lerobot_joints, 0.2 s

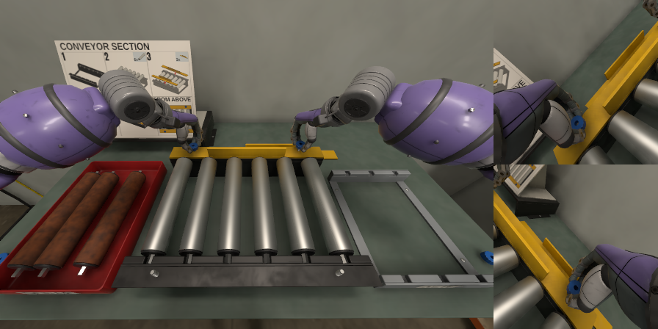R joints 103 53 -70 108 61 -68 35, 570 -164 122, 1 -1 -100, 94 35 1, 20, tips 15 28 124, 23 62 125, 6 63 123, -10 43 56. L joints 100 52 -67 108 59 -69 35, 571 165 116, 0 0 -100, -94 34 -1, 20, tips 15 -29 124, 23 -64 125, 6 -64 125, -10 -43 56. Torso joints 367. Base. Head 0 47. Camera 183 0 446, 68 0 -73, 0 -100 0
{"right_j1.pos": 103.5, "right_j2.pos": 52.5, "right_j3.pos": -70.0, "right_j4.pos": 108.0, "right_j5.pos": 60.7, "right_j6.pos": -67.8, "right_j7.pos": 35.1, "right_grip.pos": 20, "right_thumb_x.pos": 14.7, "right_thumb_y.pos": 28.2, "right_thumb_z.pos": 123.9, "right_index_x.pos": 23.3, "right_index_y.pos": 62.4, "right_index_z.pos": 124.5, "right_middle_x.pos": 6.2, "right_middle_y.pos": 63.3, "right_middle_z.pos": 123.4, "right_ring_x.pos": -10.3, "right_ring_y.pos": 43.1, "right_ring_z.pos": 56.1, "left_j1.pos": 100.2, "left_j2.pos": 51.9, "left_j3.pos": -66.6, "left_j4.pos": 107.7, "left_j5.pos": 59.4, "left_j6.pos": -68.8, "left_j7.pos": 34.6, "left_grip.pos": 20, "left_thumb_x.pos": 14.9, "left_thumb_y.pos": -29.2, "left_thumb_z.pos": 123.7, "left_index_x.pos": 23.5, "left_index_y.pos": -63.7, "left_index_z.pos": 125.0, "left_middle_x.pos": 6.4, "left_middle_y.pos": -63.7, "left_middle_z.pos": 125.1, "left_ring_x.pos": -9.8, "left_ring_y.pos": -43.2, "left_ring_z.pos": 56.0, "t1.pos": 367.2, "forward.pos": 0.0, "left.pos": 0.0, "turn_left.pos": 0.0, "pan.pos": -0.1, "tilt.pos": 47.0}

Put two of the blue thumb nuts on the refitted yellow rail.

{"right_j1.pos": 103.4, "right_j2.pos": 52.4, "right_j3.pos": -70.1, "right_j4.pos": 107.6, "right_j5.pos": 60.9, "right_j6.pos": -68.0, "right_j7.pos": 34.9, "right_grip.pos": 5, "right_thumb_x.pos": 16.3, "right_thumb_y.pos": 47.4, "right_thumb_z.pos": 117.7, "right_index_x.pos": 22.3, "right_index_y.pos": 55.3, "right_index_z.pos": 122.5, "right_middle_x.pos": 6.5, "right_middle_y.pos": 57.0, "right_middle_z.pos": 122.1, "right_ring_x.pos": -10.3, "right_ring_y.pos": 43.1, "right_ring_z.pos": 56.0, "left_j1.pos": 100.2, "left_j2.pos": 51.9, "left_j3.pos": -66.6, "left_j4.pos": 107.6, "left_j5.pos": 59.6, "left_j6.pos": -69.0, "left_j7.pos": 34.5, "left_grip.pos": 5, "left_thumb_x.pos": 15.9, "left_thumb_y.pos": -46.6, "left_thumb_z.pos": 118.2, "left_index_x.pos": 21.9, "left_index_y.pos": -53.4, "left_index_z.pos": 121.8, "left_middle_x.pos": 5.8, "left_middle_y.pos": -54.4, "left_middle_z.pos": 121.7, "left_ring_x.pos": -9.8, "left_ring_y.pos": -42.9, "left_ring_z.pos": 56.0, "t1.pos": 366.9, "forward.pos": -0.1, "left.pos": -0.1, "turn_left.pos": 0.0, "pan.pos": -0.1, "tilt.pos": 47.0}
